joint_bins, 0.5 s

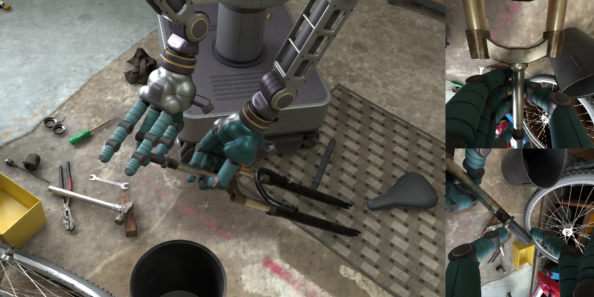R joints 37 80 8 111 24 -59 -23, 553 -368 410, 39 -32 -86, 64 -58 50, 52, tips 0 -44 232, 37 164 207, 0 37 235, -37 164 207. L joints -4 106 1 70 102 10 78, 576 -230 296, 8 -50 -86, 99 -3 11, 0, tips 0 11 230, 37 -8 233, 0 -12 234, -37 -5 234. Torso joints 16. Camera 1372 -421 1402, -62 18 -76, 20 98 7

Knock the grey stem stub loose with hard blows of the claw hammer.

128 128 128 128 128 128 128 50 128 133 127 128 127 129 128 119 126 128 127 129 128 128 128 128 128 128 128 0 128 128 128 128 128 128 128 128 128 128 128 128 128
